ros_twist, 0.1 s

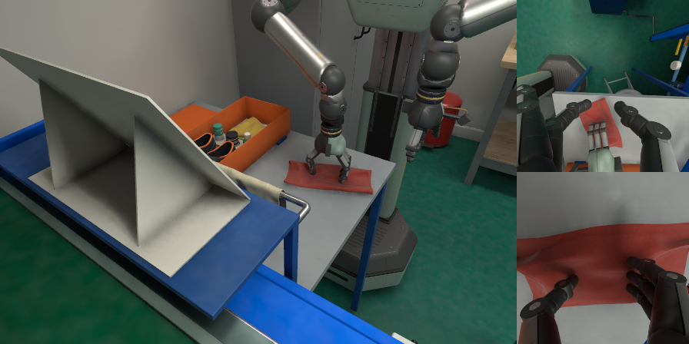R 462 5 24, 0 1 -100, -35 94 1, 71, tips 0 -46 145, 23 43 147, 0 43 146, -23 43 146. L 453 236 184, 0 -1 -100, 100 -2 0, 33, tips 0 26 145, 23 -98 133, 0 -24 147, -23 -99 132. Base. Camera 1274 372 711, -62 -49 -61, -59 80 -5

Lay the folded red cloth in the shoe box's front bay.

right_twist: {linear: {x: -0.001, y: 0.002, z: -0.014}, angular: {x: 0.00, y: 0.00, z: 0.00}}
right_gripper: {position: 0.070}
right_thumb: {thumb_x: 0.000, thumb_y: 0.000, thumb_z: 0.000}
right_index: {index_x: 0.000, index_y: 0.000, index_z: 0.000}
right_middle: {middle_x: 0.000, middle_y: 0.000, middle_z: 0.000}
right_ring: {ring_x: 0.000, ring_y: 0.000, ring_z: 0.000}
left_twist: {linear: {x: 0.000, y: 0.000, z: 0.000}, angular: {x: 0.00, y: 0.00, z: 0.00}}
left_gripper: {position: 0.033}
left_thumb: {thumb_x: 0.000, thumb_y: 0.000, thumb_z: 0.000}
left_index: {index_x: 0.000, index_y: 0.000, index_z: 0.000}
left_middle: {middle_x: 0.000, middle_y: 0.000, middle_z: 0.000}
left_ring: {ring_x: 0.000, ring_y: 0.000, ring_z: 0.000}
cmd_vel: {linear: {x: 0.000, y: 0.000}, angular: {z: 0.00}}
